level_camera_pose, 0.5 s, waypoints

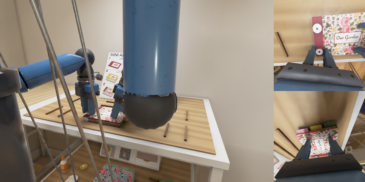R -77 272 609, -32 94 11, -31 0 -95, 60. L -203 272 616, 0 100 0, 83 0 -55, 30. Base. Camera 316, 0 28 96, 100 -1 0
R481568402468594511469500405060 L449568404500600500583500445030 B500500500

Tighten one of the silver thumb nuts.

R481569402468594511469500405060 L449568404500600500599500485032
